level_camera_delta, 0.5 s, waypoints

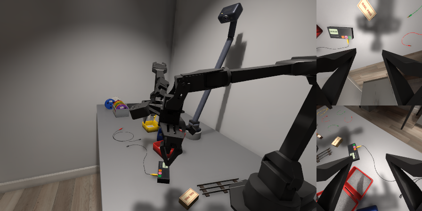R -10 251 603, -18 66 -73, -95 7 30, 64. L 42 241 347, -8 100 3, -6 3 -100, 50. Camera 408, 2 27 96, 100 -7 0

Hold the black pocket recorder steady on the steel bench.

R500501501500500500500 L503496496500500503500
